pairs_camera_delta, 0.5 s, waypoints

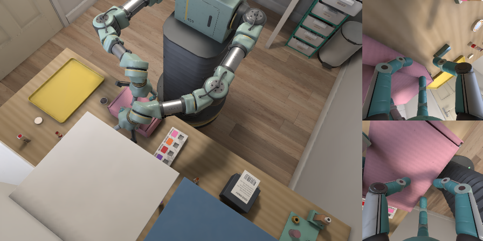R -171 -101 1052, -5 35 93, 55 -77 32, 52, tips 0 -36 145, 27 18 145, -27 18 145. L -259 13 1015, -52 17 83, -64 56 -52, 49, tips 0 33 146, 28 -16 146, -28 -17 147. Base. Camera 1035, 7 -38 -92

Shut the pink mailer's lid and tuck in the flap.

R: position x=+0 y=+2 z=+4 rotation rx=+2.4 ry=+1.3 rz=-0.4 grip=+13 thumb thumb_x=+0 thumb_y=-5 thumb_z=+2 index index_x=+8 index_y=+2 index_z=+2 middle middle_x=-7 middle_y=+2 middle_z=+2 | L: position x=+0 y=+0 z=+1 rotation rx=-0.1 ry=+0.1 rz=+0.0 grip=+2 thumb thumb_x=+0 thumb_y=+0 thumb_z=+0 index index_x=+0 index_y=-1 index_z=+0 middle middle_x=+0 middle_y=-3 middle_z=+0 | base forward=+0 left=+0 turn_left=+0.0
